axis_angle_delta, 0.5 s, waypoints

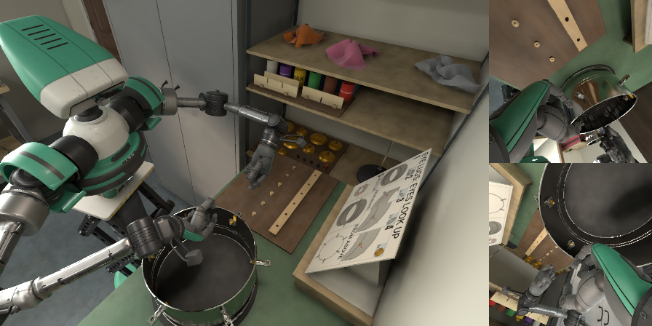R 456 -99 264, 24 97 -1, 1 -1 -100, 18, tips 17 24 107, 17 70 108, 7 44 74, -10 40 66, -21 39 59. L 498 79 203, -25 -97 0, -1 0 100, 18, tips 15 -24 124, 15 -70 125, 7 -43 74, -10 -40 66, -21 -39 60. Base. Camera 671 -489 833, -24 69 -68, 94 33 0

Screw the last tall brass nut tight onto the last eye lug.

done
